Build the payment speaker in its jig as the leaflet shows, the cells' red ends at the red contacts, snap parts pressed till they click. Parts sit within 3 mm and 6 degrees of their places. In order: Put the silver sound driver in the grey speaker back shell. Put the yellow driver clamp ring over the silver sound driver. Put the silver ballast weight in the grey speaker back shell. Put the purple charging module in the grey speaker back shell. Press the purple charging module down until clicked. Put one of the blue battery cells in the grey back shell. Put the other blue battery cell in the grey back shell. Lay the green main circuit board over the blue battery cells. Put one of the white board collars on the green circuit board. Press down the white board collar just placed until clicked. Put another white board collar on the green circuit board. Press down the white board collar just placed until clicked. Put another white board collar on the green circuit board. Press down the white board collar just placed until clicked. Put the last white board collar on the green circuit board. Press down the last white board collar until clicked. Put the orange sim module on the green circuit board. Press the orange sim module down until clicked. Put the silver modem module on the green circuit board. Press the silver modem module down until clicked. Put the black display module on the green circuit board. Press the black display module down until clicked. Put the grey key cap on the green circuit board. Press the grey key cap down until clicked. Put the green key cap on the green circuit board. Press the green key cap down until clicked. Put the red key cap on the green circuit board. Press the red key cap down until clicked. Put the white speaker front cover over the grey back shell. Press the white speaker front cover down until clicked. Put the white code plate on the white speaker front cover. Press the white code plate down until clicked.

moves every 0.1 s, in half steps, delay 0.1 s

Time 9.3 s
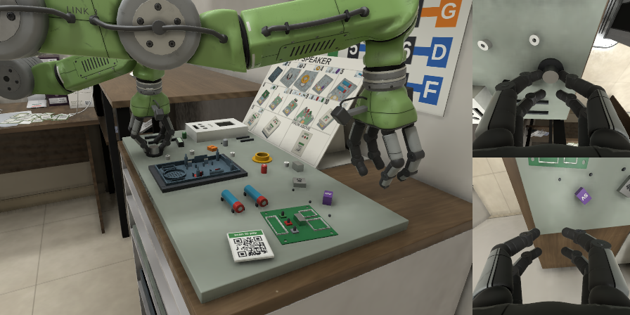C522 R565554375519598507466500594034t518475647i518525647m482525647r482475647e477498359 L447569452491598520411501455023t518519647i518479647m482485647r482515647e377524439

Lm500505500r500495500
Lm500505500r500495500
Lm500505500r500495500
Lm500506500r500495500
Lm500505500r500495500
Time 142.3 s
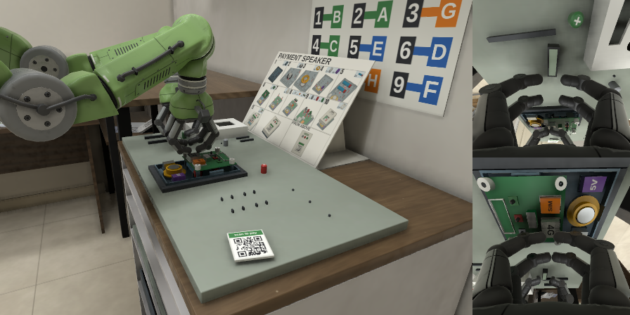C522 R475564428491598517411499455006t518487631i518510631m482507631r482493631e427524366 L464568461508597476595500532024t519520630i518480631m482480631r482520631e389519447

R499498498t500505500i500495500
Rt500504500i500496500
Rt500504500
R499502498t500500499i500499500
R499504498t500502498i500496498m500495497r500505497
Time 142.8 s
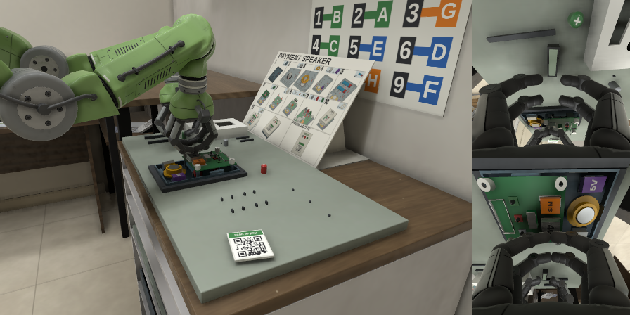C522 R476565428491598517411500455000t518492631i518506631m482506632r482493631e427524366 L464568461508597476595500532024t519520630i518480631m482480631r482520631e389519447

R499506498
R496510498t500503498i500495497m500493496r500507496
R496516498t500502499i500497498m500495497r500505497
R495524497t500504498i500494497m500492495r500508495
R495530497t500506498i500491496m500488493r500512493
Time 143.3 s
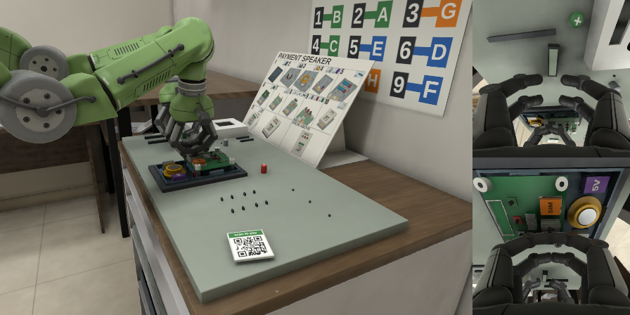C522 R475566428492598518411501455000t518493628i518505628m482506631r482494631e427525366 L464567461508597476595500532024t519520630i518480631m482480631r482520631e389519447

R493534495 L500500500
R493536495
hold
R496534495
hold
hold
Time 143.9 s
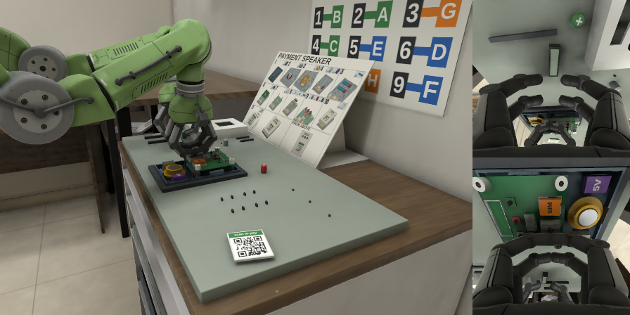C522 R475567428493598517411501455000t518494627i518505626m482506631r482494631e427525366 L464567461508597476595500532024t519520630i518480631m482480631r482520631e389519447

R496518495t500506500i500489498m500487492r500513492 L503506500
R499504496t500506499i500489497m500486491 L504514502
R507488492502498503500 L502520503
R517472486502494503500m500487491 L501524502t500496500i500503500m500503500r500497500
R535454473503488500500t500502498i500495497m500493494r500507494 L499520498t500494500i500505500m500505500r500495500
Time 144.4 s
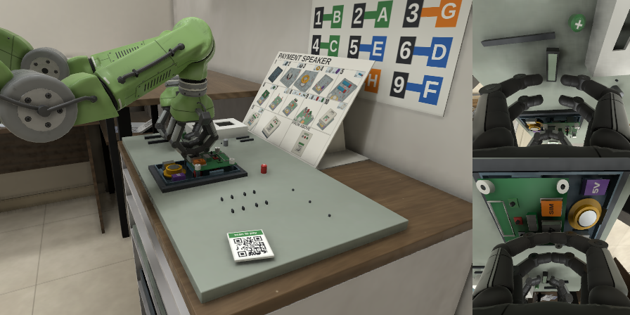C522 R477564427491598517412500453000t518493629i518504629m482505631r482494631e428524366 L465572462508597476595500532023t519520630i518480631m482480631r482520631e389521447

R555448460502484499500t500494500i500506500m500504498r500496498 L495514497i500505500m500505500r500495500
R576456445500478500500t500489501i500514501m500512500r500488500 L496506498t500497500i500505500m500505500r500495500
R595466433500472500500m500513501r500488501 Lt500498500i500505500m500505500r500495500
R606480427500468500500t500493501 Lt500503500i500501500m500505500r500495500
R606492427500468500500 Lm500505500r500495500
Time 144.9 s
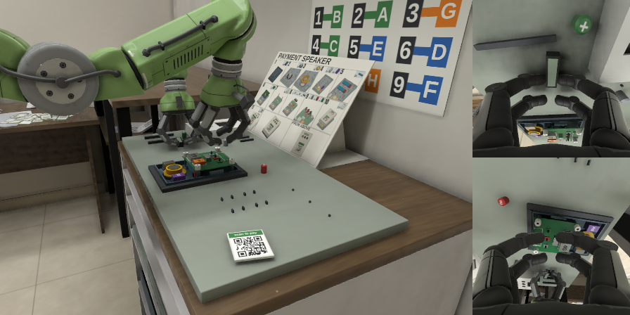C522 R499554413487598515423500436018t518482630i518517630m482517631r482483631e442512367 L464574461508597476595500532014t519515631i518486631m482488631r482512631e389522447

R606498427499468498500t500499500r500498500 Li500500499m500505500r500495500
R600498429499470498500i500501500 Lm500505500r500495500
R584498439499474498500 Lm500505500r500495500
R569498451500480497500 Lt500495498i500506497m500504497r500496497
R544498468500486497500 Lt500496500i500502500m500503499r500497499
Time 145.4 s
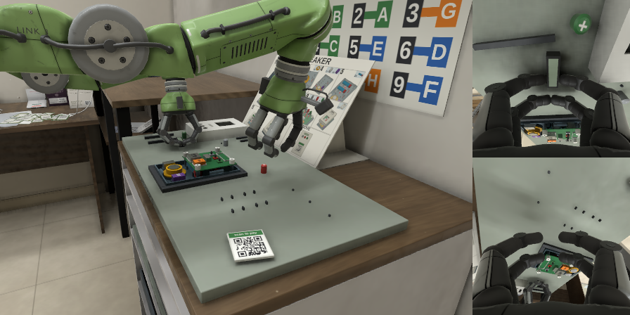C522 R523554397483598512442500419021t518481630i518518630m482519631r482481631e461502365 L465574461508597476595500532015t519517630i518487630m482494631r482507631e388522447

R524498481 L497500500t500498500i500500501m500501499r500499499
R508500494499496498500 Lt500496499i500504498m500506497r500494497
Lt500493497i500510495m500510494r500490494
R497500500499500498500 Lt500492496i500513493m500513492r500487492
Li500512493
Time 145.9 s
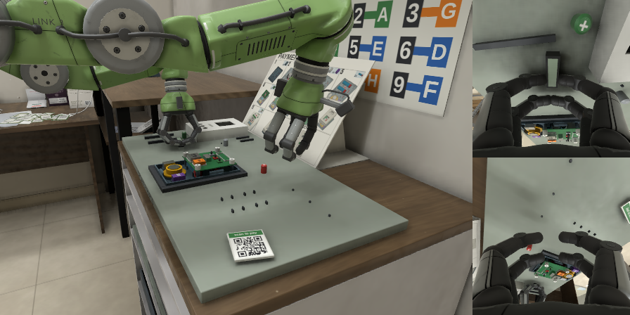C522 R527554395483598511445500417021t518481630i518518630m482519631r482481631e464500365 L465574461508597476595500532011t519514630i518487630m482494630r482506630e388522447

R497498500 Lt500491495i500513493m500513492r500486492
hold
Lt500492496
Lm500514492
R497500500
R498500501
hold
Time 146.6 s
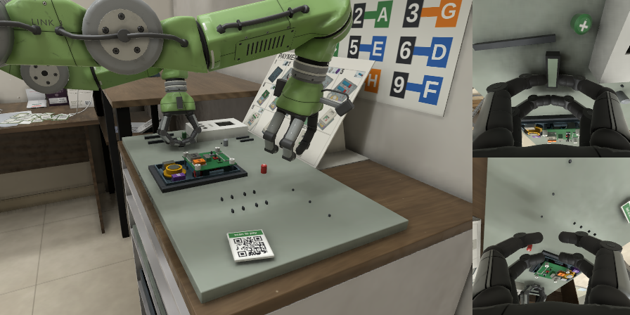C522 R527554395484598511445500417021t518481630i518518630m482519631r482481631e463500365 L465574461508597476595500532011t519514630i518487630m482494631r482506631e388522447

hold
R497498500
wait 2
L497498500
L497490500
L499480498
L502468493
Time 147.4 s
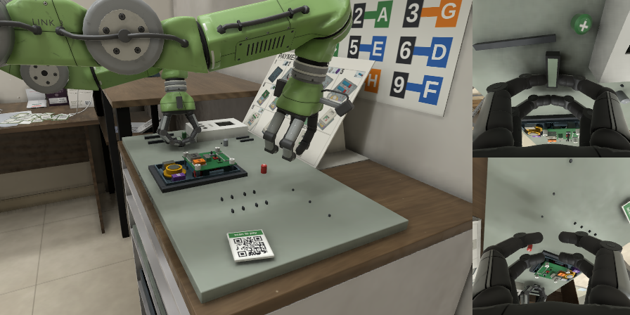C522 R527554395484598511445500417021t518481630i518518630m482519631r482481631e463500365 L465573461508597476595500532011t519514630i518487630m482494631r482506631e388521447

L510454484
L524448466500498500500
L541452445500496500500
L556464426500494500500
L566480410500492500500
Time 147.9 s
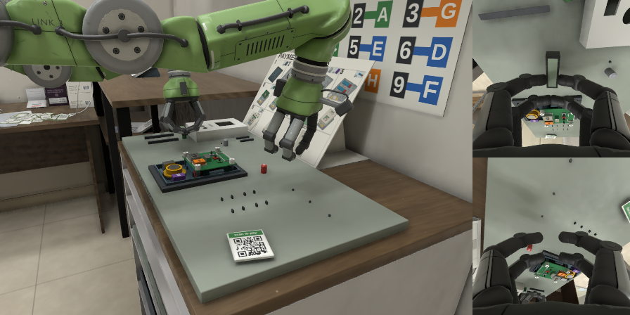C522 R527554395484598511445500417021t518481630i518518630m482519631r482481631e463500365 L472562453509597477594500534011t519514630i518487630m482494631r482506631e395517445

L572492400500490500500
L575498398500490500500
L571500403499492498500
L566500412499494498500
L551502429499494498500
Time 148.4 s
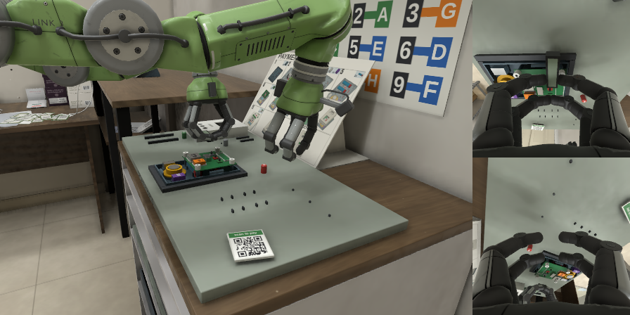C522 R527554395484598511445500417021t518481630i518518630m482519631r482481631e463500365 L490560430509597478592501540011t519514630i518487630m482494631r482506631e408516440

L536508452
L519512472499496496500
R496498501 L507512489
L499508498
L497502502
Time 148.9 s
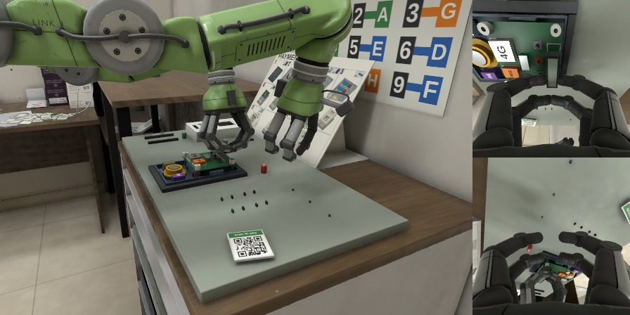C522 R527554395484598511445500417021t518481630i518518630m482519631r482481631e463500365 L499563419511597478590500543011t519514630i518487630m482494631r482506631e416516436

hold
hold
hold
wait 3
L498502501498500501500
L498504504498502501500
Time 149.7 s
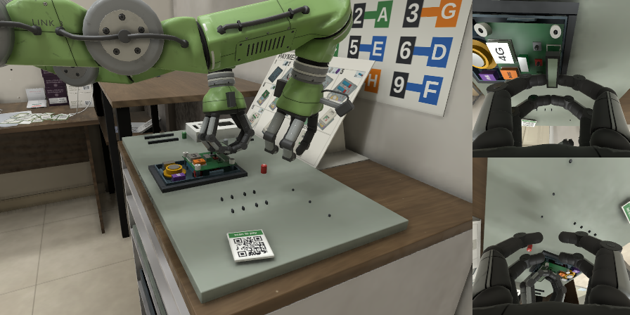C522 R527554395484598511445500417021t518481630i518518630m482519631r482481631e463500365 L499563419511597477590500543011t519514630i518487630m482494631r482506631e416516436

L498506504
L497510502
L498512501
L497510500t500494497i500510495m500510494r500490494
L497508500498500501500t500498499i500504499m500504498r500496498
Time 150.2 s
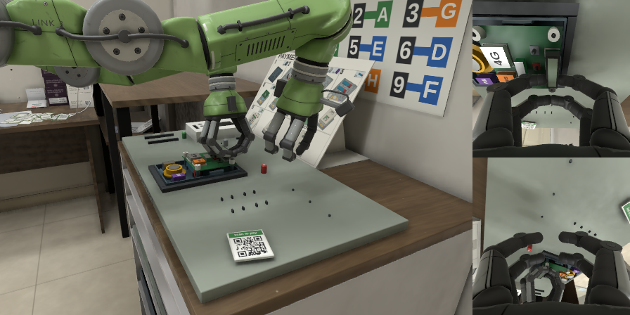C522 R527554395484598511445500417021t518481630i518518630m482519631r482481631e463500365 L499566419510597477590500543011t519514630i518487630m482494631r482506631e416516437

L496506501t500501500i500499500m500499500r500501500
L497502502500500500500t500501500
Lt500502500i500498500m500498500r500502500
Lt500502500i500498500m500498500r500502500
Lt500505500i500494500m500493500r500507500
Li500492500m500489499r500511499
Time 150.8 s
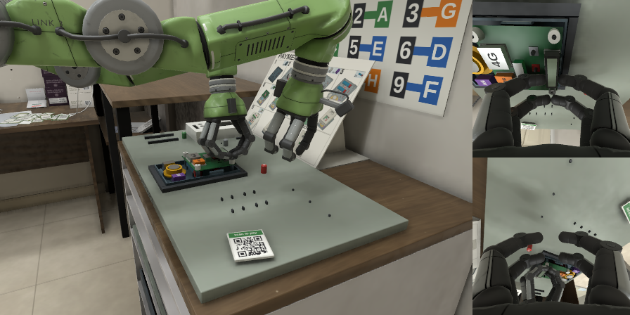C522 R527554395484598511445500417021t518481630i518518630m482519631r482481631e463500365 L499567419510597477590501543016t519517631i518485630m482492631r482508631e416516437

Lt500501500i500492500
Li500493501
L497496500t500498500m500498500r500502500
L497488500
L497482500
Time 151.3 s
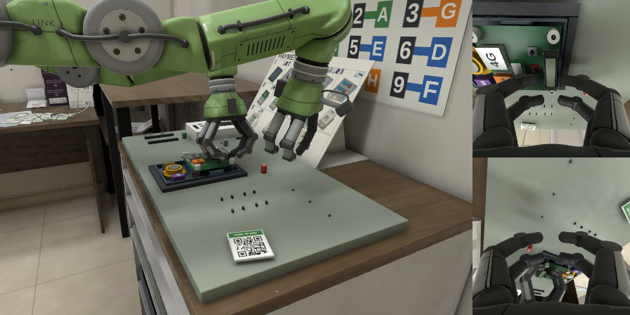C522 R527554395484598511445500417021t518481630i518518630m482519631r482481631e463500365 L499566419510597477590501543026t519519631i518476630m482482630r482518631e416516437

L497480500i500503500
L498484501t500495500i500505500m500505500r500495500
L497490502i500505500
L495494504i500505500m500505500r500495500
L495498504t500498500i500505500m500505500r500495500
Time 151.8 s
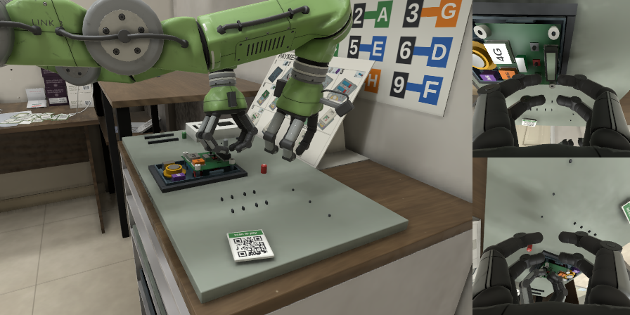C522 R527554395484598511445500417021t518481630i518518630m482519631r482481631e463500365 L499563419510597477591501543018t519514631i518480631m482485631r482515631e416515437

L497498505502500499500t500498500i500505500m500505500r500495500
L495500507t500498500i500505500m500505500r500495500
L494500505t500497500i500505500m500505500r500495500
L494498505t500496500i500505500m500505500r500495500
L495498504t500496500i500505500m500504500r500496500
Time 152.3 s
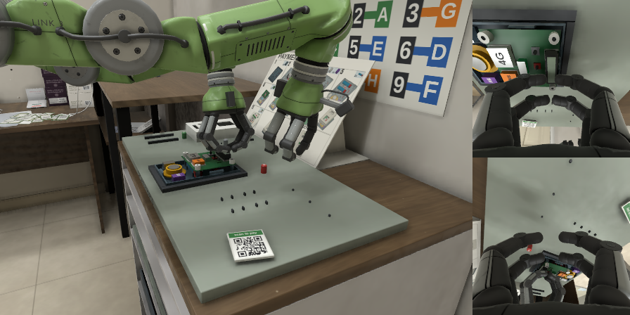C522 R527554395484598511445500417021t518481630i518518630m482519631r482481631e463500365 L498563421510597477590500543008t519511631i518487631m482492631r482508631e415516437

Lt500496500i500505500m500503500r500497500
L497502502t500496500i500505500
L497504502t500496500i500505500
L496506501t500499499i500503498m500506497r500494497
L496510501t500496496i500508495m500510494r500490494
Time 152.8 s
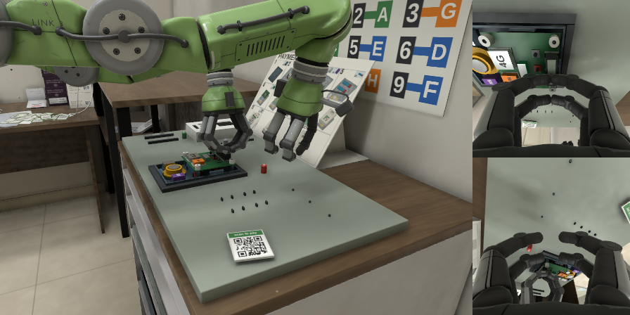C522 R527554395484598511445500417021t518481630i518518630m482519631r482481631e463500365 L498564421511597477591500543000t519506631i518493631m482493632r482507632e415516437

L494518499t500493495i500512492m500514491r500486491
L494526499t500493496i500512493m500514491r500486491
L492532499500500500500r500486491
L492536499i500511495
L492538499
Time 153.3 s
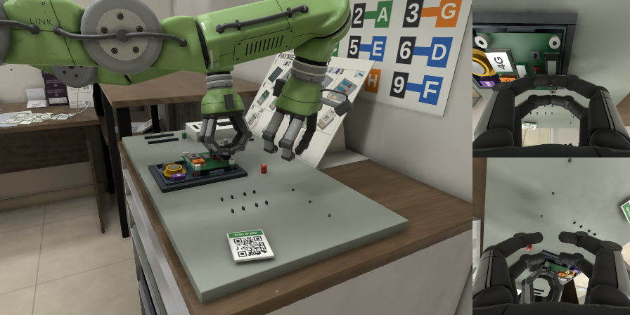C522 R526554395484598511445500417021t518481630i518518630m482519631r482481631e464500365 L498565421512597478591498542000t519505628i518494627m482495631r482506631e414517437

hold
hold
L494522502
L494506502
L497494505
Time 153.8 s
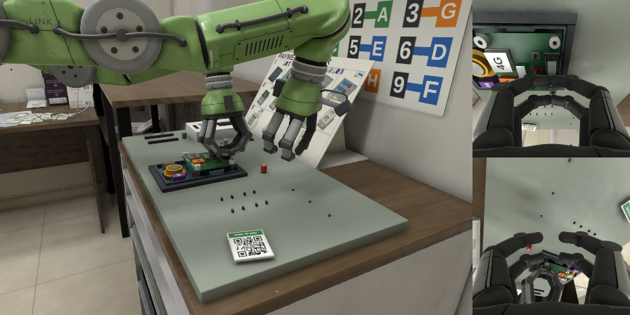C522 R527554395484598511445500417021t518481630i518518630m482519631r482481631e464500365 L498565421511597479591499542000t519505627i518494627m482495631r482506631e415516437

L497482510497504500500i500510496
L495474527499512498500t500499499i500505497m500508494r500492494
L493472546499524498500t500507500i500495500m500496498r500504498
L490484574500540500500t500513502i500488501m500488499r500512499
L491492599503554500500t500512502i500488501m500487500r500513500
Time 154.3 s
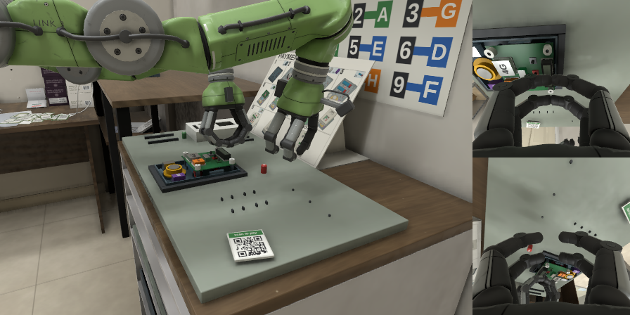C522 R527554395484598511445500417021t518481630i518518630m482519631r482481631e463500365 L497561426509597477594499534000t519507629i518494629m482494630r482506630e415514439

L491500614506560501500t500507501i500491502
Re504502502 L490506617506562501500i500496501e527456545
L490518604504558499500
L491526586504548499500
L492528557503532500500
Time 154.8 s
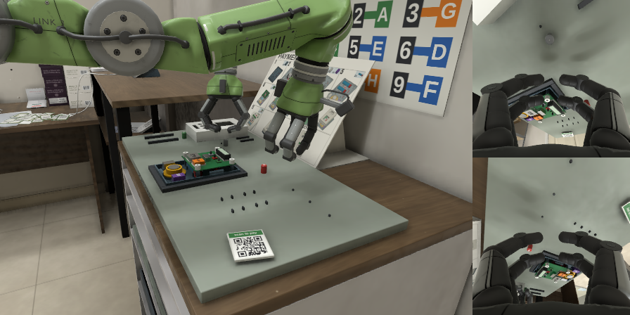C522 R527554395484598511445500417021t518481630i518518630m482519631r482481631e463501365 L494563456496598479598500480021t519519631i518482631m482481630r482519630e422505452

L495520532502518499500
L497512512
L497504502502502499500
hold
hold
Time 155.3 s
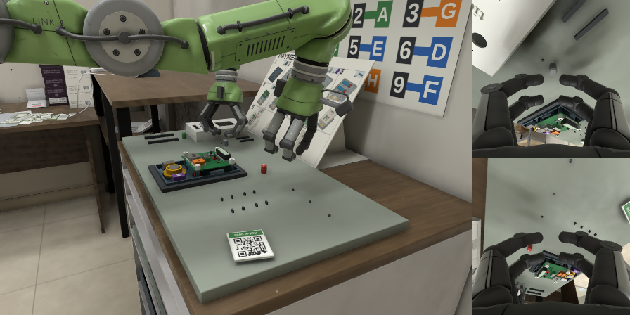C522 R527554395484598511445500417021t518481630i518518630m482519631r482481631e463501365 L494567463494598480595500468021t519519631i518482631m482481630r482519630e423505454

hold
L499504498
L499512498
L500520497
L499524498t500496500i500503500m500502500r500497500
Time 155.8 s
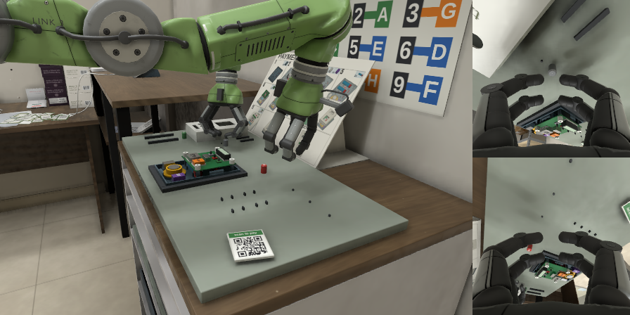C522 R527554395484598511445500417021t518481630i518518630m482519631r482481631e463501365 L494569462494598481595500468021t519519631i518482631m482481630r482519630e423505453

L500520500t500494500i500505500m500505500r500495500
L497516500i500505500
L497508500502500499500t500496500i500505500m500505500r500495500
Lt500502500i500501500m500505500r500495500
Lm500505500r500495500
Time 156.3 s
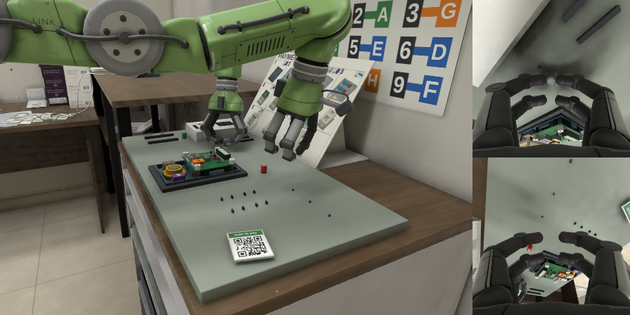C522 R527554395484598511445500417021t518481630i518518630m482519631r482481631e463501365 L494573462494598482595500468011t519513631i518486631m482487630r482513631e423507453

Li500500499m500505500r500495500
Lm500505500r500495500
Lm500505500r500495500
Lt500499500i500501500m500501500r500499500
Lt500495498i500505498m500504497r500496497
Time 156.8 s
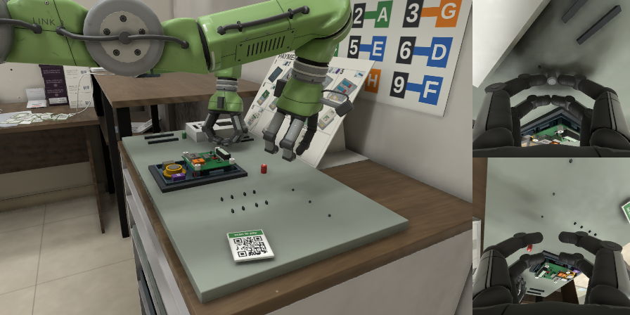C522 R527554395484598511445500417021t518481630i518518630m482519631r482481631e463501365 L494573462494598481595500468013t519515631i518486630m482493631r482507631e423507453

Lt500497500i500502501m500503500r500497500
Lt500498499i500501499m500502499r500498499
Lt500497498i500505497m500505497r500495497
Lt500494496i500509494m500509494r500491494
Lt500493496i500510494m500510493r500490493
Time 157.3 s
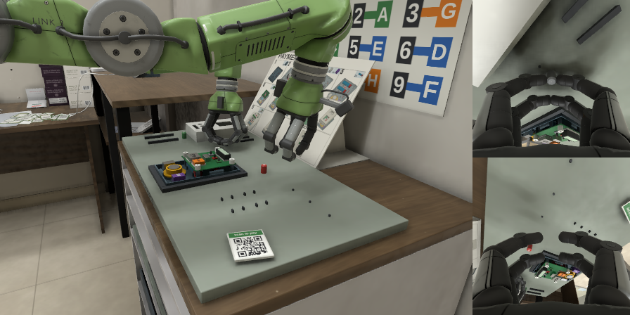C522 R527554395484598511445500417021t518481630i518518630m482519631r482481631e463501365 L494573462494598481595500468010t519513630i518487630m482494630r482506630e423507453

L497496500i500510495m500510494r500490494
L497494500
L497486500
L496476498
L494460489500506500500
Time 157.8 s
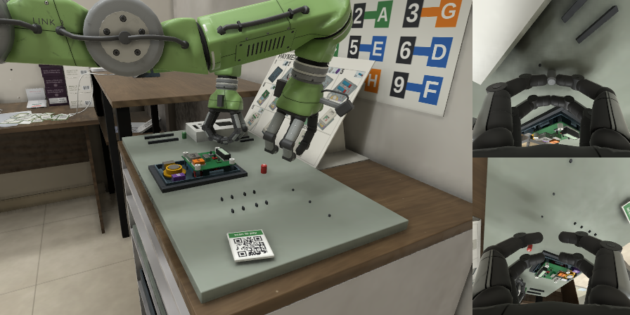C522 R527554395484598511445500417021t518481630i518518630m482519631r482481631e463501365 L494570462494598481595500468009t519512630i518488630m482494630r482506630e423506453

L490450475500512500500
L483448450500520500500
L477454429498530501500
L471468408500538503500
L467482396500544503500
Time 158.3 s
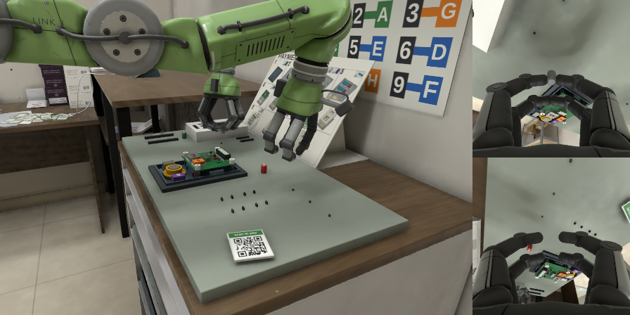C522 R527554395484598511445500417021t518481630i518518630m482519631r482481631e463501365 L490559447490598483586500448009t519512630i518488630m482494630r482506630e419502446

L466494399498542501500
L472500413498538501500
L479506435500528500500
L485512458500518500500
L491512482
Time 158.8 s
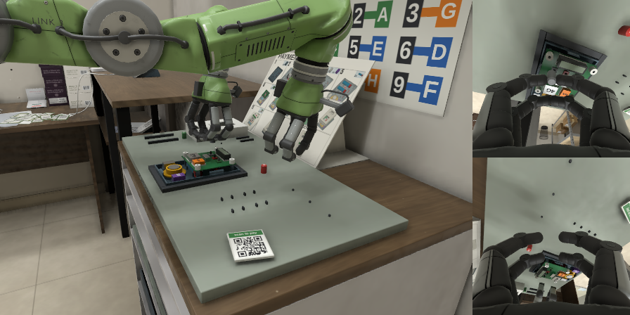C522 R527554395484598511445500417021t518481630i518518630m482519631r482481631e463501365 L484560427485598487567500426009t519512630i518488630m482494630r482506630e416503437

L495510494498502501500
hold
hold
L498498501499500498500
hold
